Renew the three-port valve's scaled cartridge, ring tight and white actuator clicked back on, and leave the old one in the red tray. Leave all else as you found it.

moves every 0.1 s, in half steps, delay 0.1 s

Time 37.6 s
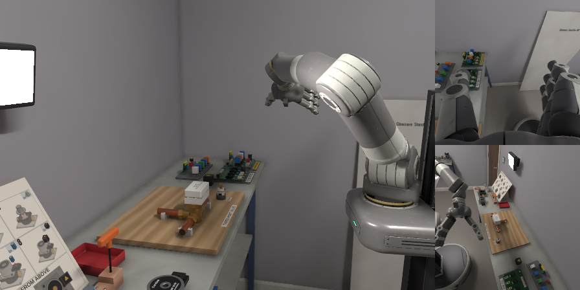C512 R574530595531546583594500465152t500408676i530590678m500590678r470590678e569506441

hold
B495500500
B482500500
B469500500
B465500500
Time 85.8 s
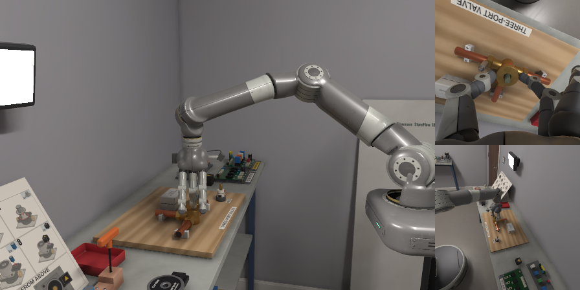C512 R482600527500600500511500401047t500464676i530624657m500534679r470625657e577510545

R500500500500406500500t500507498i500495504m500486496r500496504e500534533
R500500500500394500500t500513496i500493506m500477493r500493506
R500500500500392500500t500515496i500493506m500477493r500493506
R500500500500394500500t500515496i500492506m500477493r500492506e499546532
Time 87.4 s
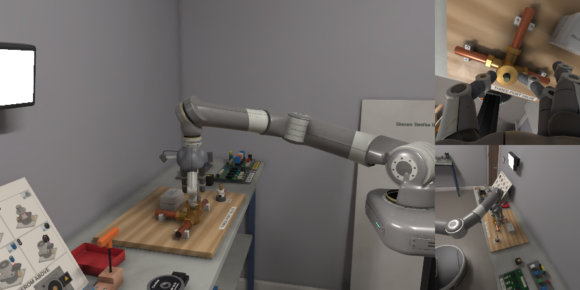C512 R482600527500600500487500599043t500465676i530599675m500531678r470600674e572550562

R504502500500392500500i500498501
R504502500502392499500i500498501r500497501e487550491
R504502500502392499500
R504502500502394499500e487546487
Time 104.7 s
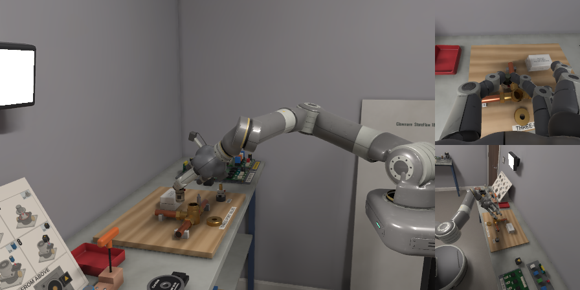C512 R469585516429562533537493593006t500485675i530596676m500513677r470595676e581545569

R420506442501468502500e460544478
R420510442501470502500e456546471
R420512442501470502500e460540471
R420514442501470502500e460536466
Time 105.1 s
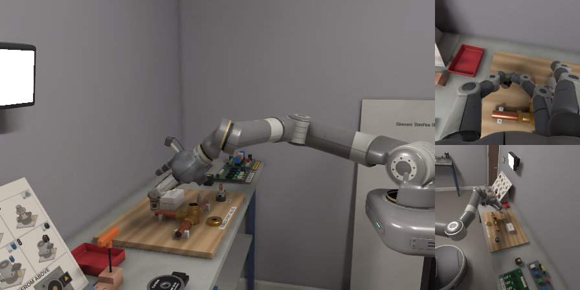C512 R451587502424562517515491598006t500485675i530596676m500513677r470595676e572553562

R420514442501470502500e460534464
R420512442501470502500e460532459
R420512442501470502500e458528453
R421514443501470502500e458526449
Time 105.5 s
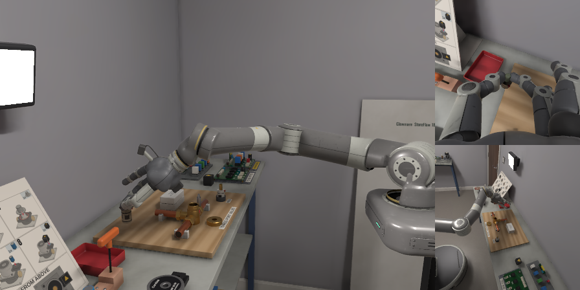C512 R433590489422562501493490599006t500485675i530596676m500513677r470595676e562559552

R421520443501472502500e460526445
R426530447499474503500e463530445
R445552459499480503500e476538458
R465568475499486503500e485546472
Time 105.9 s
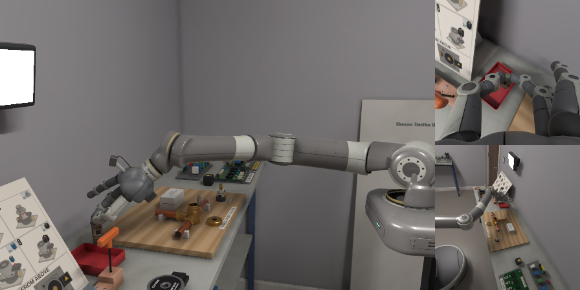C512 R419595479423563487475489596006t500485675i530596676m500513677r470595676e555563542

R484566489
R496550498
R502532499
R501520502
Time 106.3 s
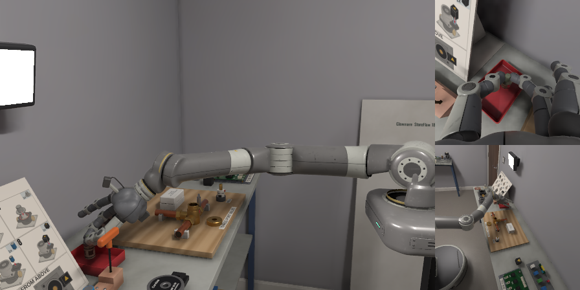C512 R416609476423562484471489595006t500485675i530596676m500513677r470595676e553572538

hold
R500502500
hold
hold
hold
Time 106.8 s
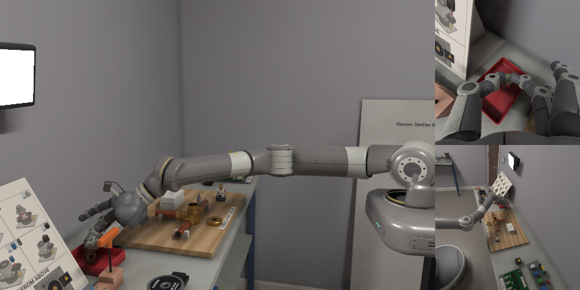C512 R416610476423562484471489595006t500485675i530596676m500513677r470595676e554572539

R501500502t500514494i500499500m500478490
R500502500t500501500i500499500m500499500
R500502500t500498500i500501500m500501500
R500498500t500497500i500501500m500502500
R504484502t500496499m500502499
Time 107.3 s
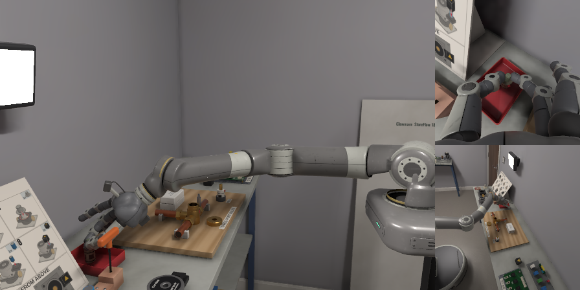C512 R416610476423562484472489595009t500484676i530595676m500516678r470595676e554572539

R508466502t500492500i500508496m500507500r500508496e502488506
R512452504t500487500i500516491m500512500r500517491
R517452508t500490501i500521487r500517491
R537456521500504500500i500519487m500506500r500516490
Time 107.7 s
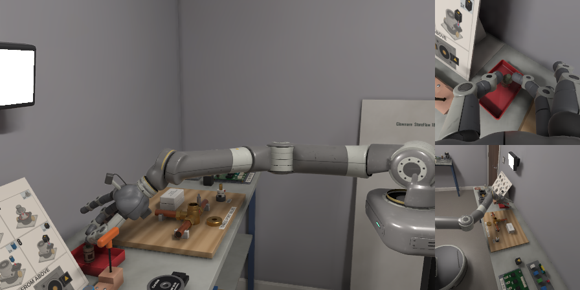C512 R418604477423562484472489595022t500476675i530603673m500522678r470601673e554570540

R561464532500508500500r500515489e535484556
R579478547500510500500i500508493r500512491e548496569
R586488554499512498500i500505496e555492572
R590492556499512498500r500503497e559488571
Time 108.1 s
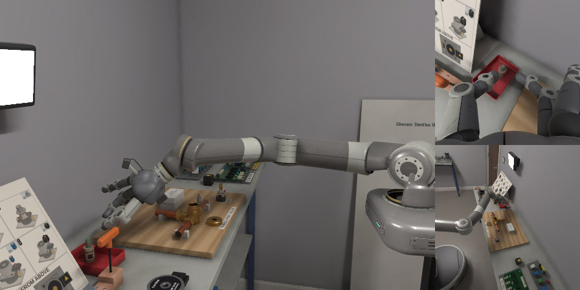C512 R430596484422561488477489597034t500470676i530621660m500528678r470621660e562566552

R592492555499512498500i500504496r500502498e563490566
R592492555499514498500i500502498r500503497e565494561
R590492556499514498500r500504496e566492555
R590494556499512498500e572484554
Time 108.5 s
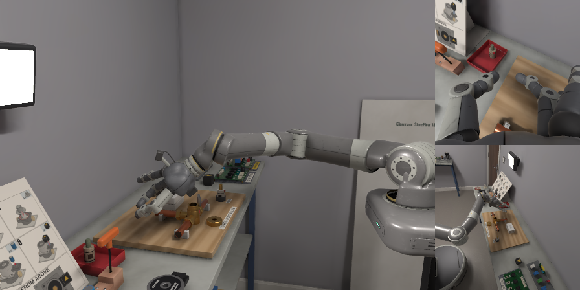C512 R453593498421561497488490599034t500470676i530624657m500528678r470622660e580564570

R590494556499512498500e574484550
R591494558499514498500r500504496e576484544
R588492560499514498500e578488541
R586494564498514497500e584490539
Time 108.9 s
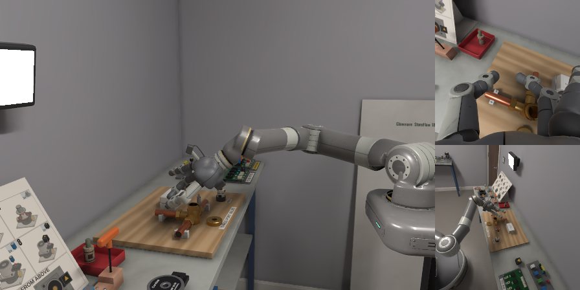C512 R470592509420561503497491600034t500470676i530625657m500528678r470622660e593562578

R583498568498516497500e586492535
R579502573499516498500e590494530
R573502577499516498500e593498526
R567506583499516498500e590502519
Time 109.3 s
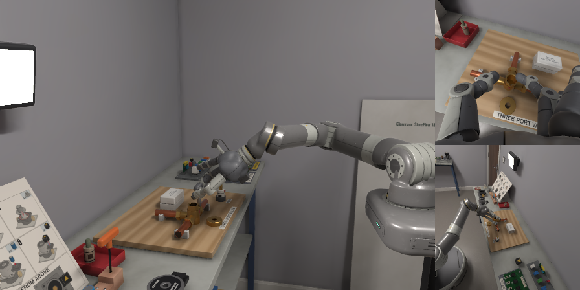C512 R489591524422561511508492599034t500470676i530625657m500528678r470622660e612561586

R562508586499518498500e591508516
R556512592499518498500e586516509
R550512594500518500500e584516506
R546514594500518500500e578520500
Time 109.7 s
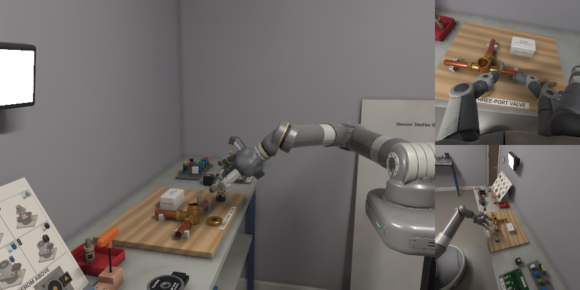C512 R504593546424561522522493597034t500470676i530625657m500528678r470622660e638565590

R543516594497518499500e573522496
R541516590497518499500e571522495
R535516582500516500500e558520494
R515514557500510500500e530514495
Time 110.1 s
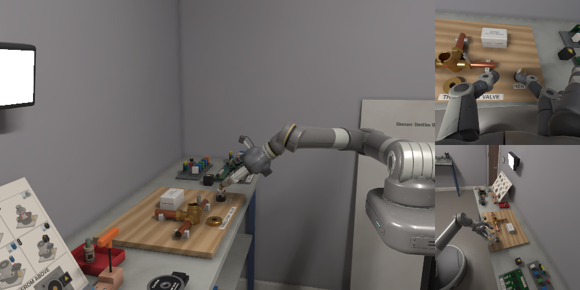C512 R514597567427562530535495594034t500470676i530625657m500528678r470622660e653570589

R496516531500504500500e503510498
R491512513e494510499
R496504505e494506499
hold
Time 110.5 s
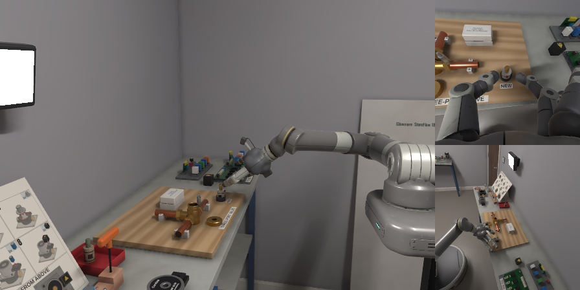C512 R514600573428562532538495593034t500470676i530625657m500528678r470622660e654572588

hold
hold
hold
R488512503t500505500m500495500r500503497
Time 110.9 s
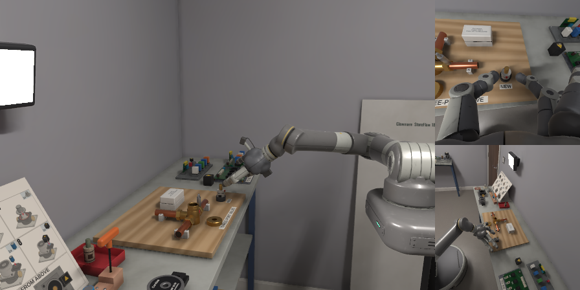C512 R514599573428561533538495592034t500470676i530625657m500528678r470622660e654572588

R475522509
R471524511t500505500
R475520509t500505500m500495500
R484514508t500505500m500495500e486518500
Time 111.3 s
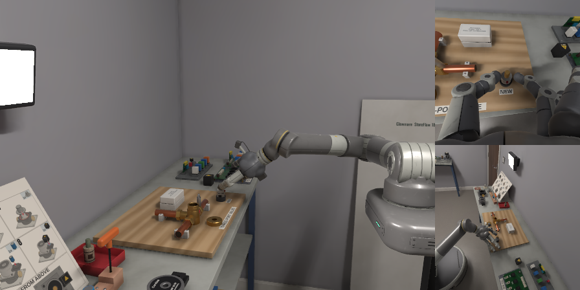C512 R508604576428562533538495592024t500475676i530625657m500523678r470621660e649575589

R490508504t500505500
Rt500505500m500495500
R500500500t500505500m500495500
Rt500505500m500495500
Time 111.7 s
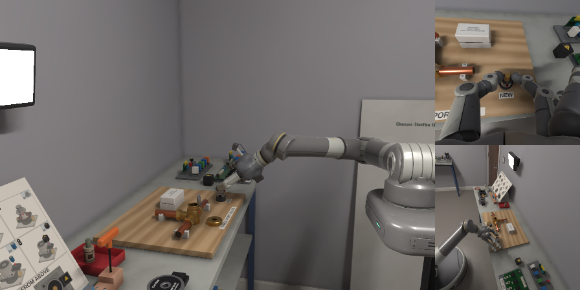C512 R507605576428561533538495592013t500481676i530625657m500517678r470621660e648576589

Rt500505500m500495500
Rt500505498i500499501m500493497r500503497
Rt500515493i500494505m500477489r500500499
Rt500525487i500493506m500462478r500497503
R500498500t500528484i500493506m500459474r500494505
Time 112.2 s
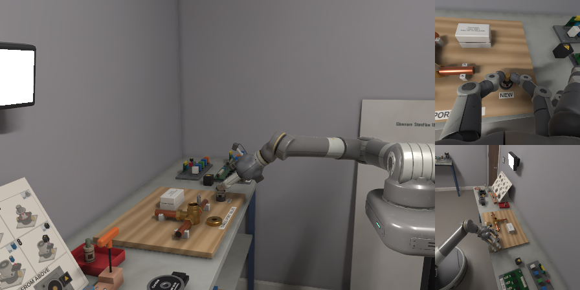C512 R507605576428561533538495592008t500483676i530624658m500514678r470620661e648576589

R500488500t500528485i500492506m500459474r500494505
R500476500i500492506r500493505
R502466499i500492506r500494504
R502460499i500492505r500496503e497474502
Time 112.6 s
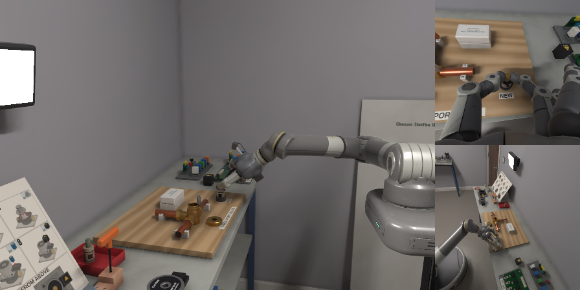C512 R507604576428562533538495592006t500485675i530614666m500514677r470613667e648575589

R502452499i500492505r500495503e497470502
R502450499i500493504e499462503
R500456500i500492504r500498501e496464500
R499466498r500497502e493474500
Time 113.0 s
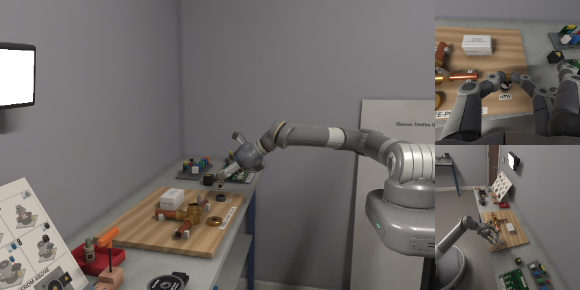C512 R507593576428561533538495592006t500485675i530604672m500514677r470606671e647566589

R500482500i500494503r500496502e496488500
R500494500i500494503r500496502e498498501
Re498500501
Rr500498501
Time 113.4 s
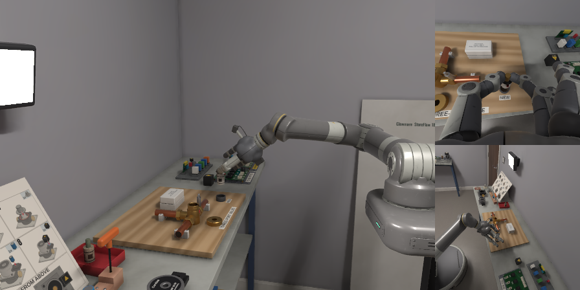C512 R507589576428561533538495592006t500485675i530597676m500514677r470602673e647564589

Rr500497501
hold
R501500497
R495498484r500496502
R486494466500502500500
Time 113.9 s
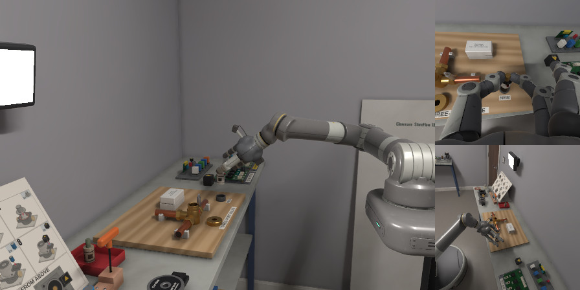C512 R507589576428561533538495592006t500485675i530595676m500514677r470599675e647564589

R475488442e449470502
R469486425502502499500e428464498
R464484414e419456495
R461482409e412450487
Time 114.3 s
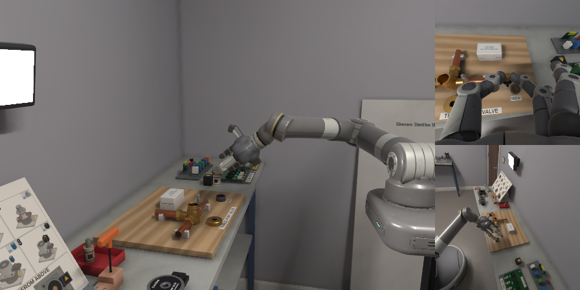C512 R501586562429561534539494592006t500485675i530595676m500514677r470595676e632555589

R461482409e410450481
R461484409500502500500e408448475
R461484409e408446466
R462486410e412452461
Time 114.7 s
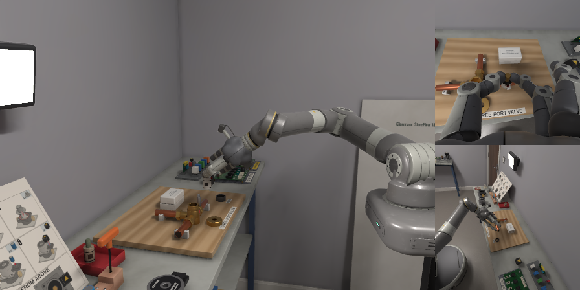C512 R492583542429561535540494591006t500485675i530595676m500514677r470595676e611544584

R463500424503500501500e420470463
R468516442e432490467
R477526467500500500500e458506482
R488526489e481510493
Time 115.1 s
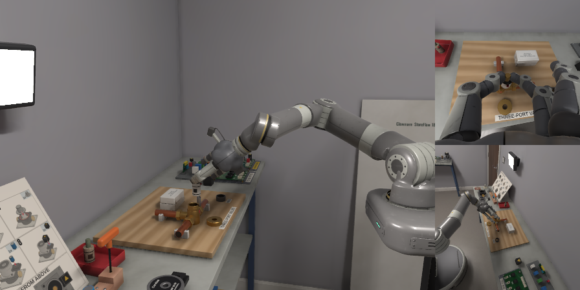C512 R485584526429561536541493591006t500485675i530595676m500514677r470595676e597540577

R496518498e492514498
R498506501e498510501
hold
hold
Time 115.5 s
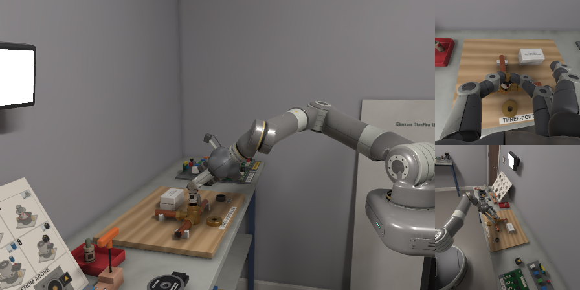C512 R484587526429561536541494591006t500485675i530595676m500514677r470595676e596542577

hold
R501508502
R501516502500498500500
R499518503
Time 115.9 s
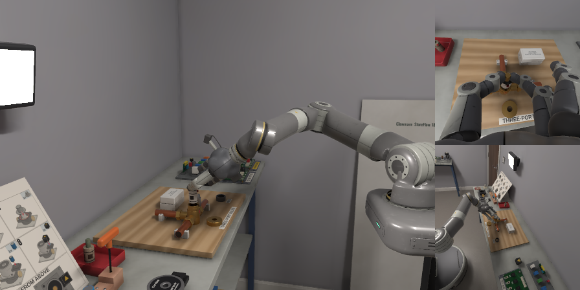C512 R484588526429561536540494591006t500485675i530595676m500514677r470595676e596542577

R499516503
R500520500
R502530499e499522506
R500542500e496528505
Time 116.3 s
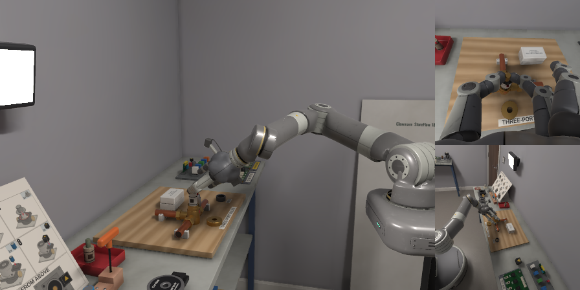C512 R484591526428560535540494591005t500485675i530595676m500514677r470595676e596544577

R498548501498500497500e494526502
R498546501e498524504
R500546500e497524502
R498544501e497520502
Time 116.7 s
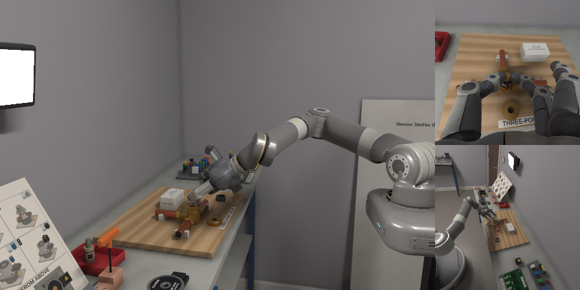C512 R484597526428560535540494592005t500485674i530595676m500514677r470595676e595548578

R498540501e496520500
R498532501
hold
hold
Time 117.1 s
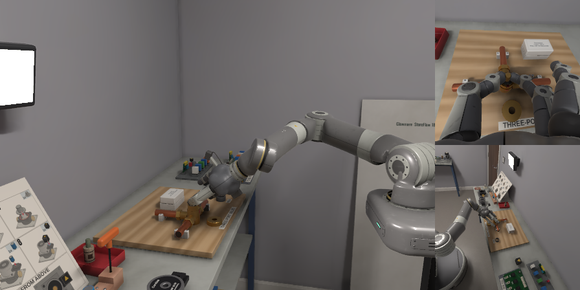C512 R484600526428560535540494592005t500485674i530595676m500514677r470595676e595551578

R501522502
R500524500
R500526500
hold
R500520500
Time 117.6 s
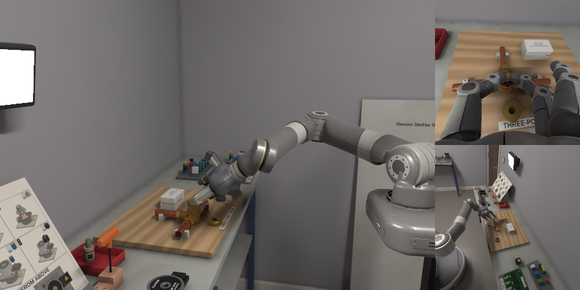C512 R484600526428559535540494591005t500485674i530595676m500514677r470595676e595551578

R500512500
R500510500
hold
R500508500
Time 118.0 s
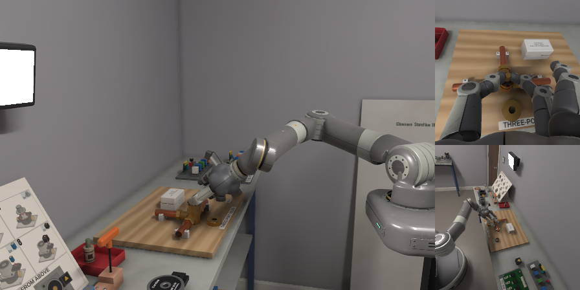C512 R484600526429561535540494592005t500485674i530595676m500514677r470595676e595550578

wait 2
R500504500t500514494m500477490
R500502500t500501500m500499500
Rt500498500m500501500
R500502500499500498500t500497500m500502500
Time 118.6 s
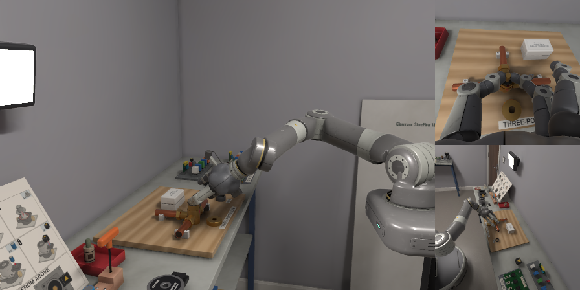C512 R484600526429561535540494592008t500484675i530595676m500515678r470595676e595549578

R503498501497502492500t500496499m500502499
R507490500494502487500t500491500i500509496m500508500r500508496e497484495
R515482498490504480500t500481500i500517491m500516500r500517491e498474494
R519478497487506475500t500475501i500518489m500523501r500518489e499462491
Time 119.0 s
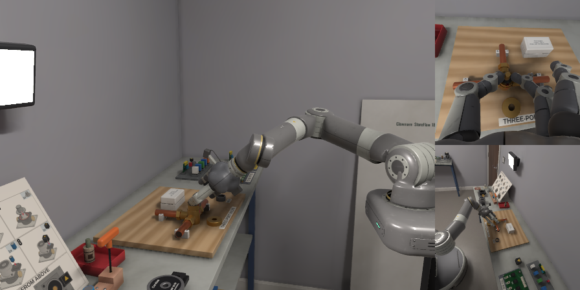C512 R485599526434567534540494591019t500478675i530599675m500520678r470598675e595546577

R523482495485506472500t500479501i500514490m500520500r500515490e497460488
R526490496482506469500i500512491m500513500r500510492
R526500500481506467500i500512491r500512491
R526508500481506467500i500509493
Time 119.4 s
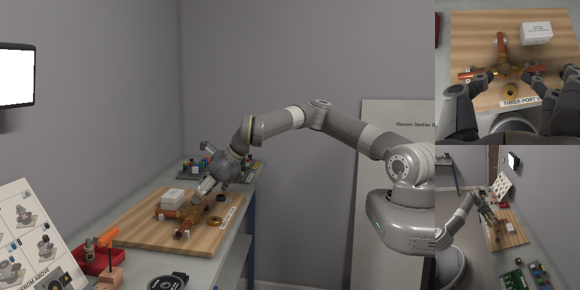C512 R491596525452583527544496590062t500457676i530617663m500542678r470617663e595538575

R525514498481504470500r500506495e494492494
R525518498481504470500e490502495
R521524503482506469500i500502498e487504494
R515530502482506469500e480508491
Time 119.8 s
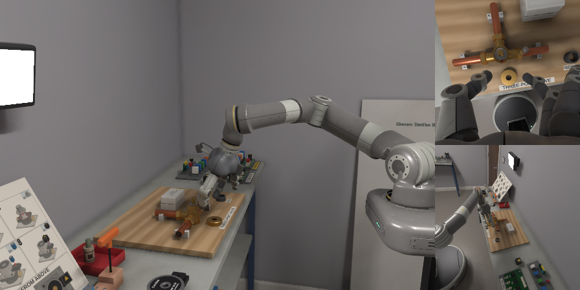C512 R497600525474595515547498589064t500455676i530622659m500543678r470624657e593537574

R510540501481504470500e475516490
R504544502483504473500e473524491
R499538503487502480500
R500526500491502486500
